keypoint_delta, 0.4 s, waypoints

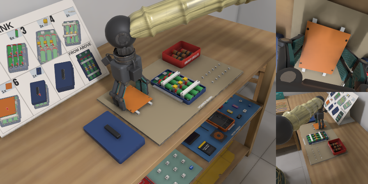R -72 535 618, 1 100 0, 73 -1 68, 86. Camera 556, -6 64 77, 100 9 0

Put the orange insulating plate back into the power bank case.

R513479503504500504497500498
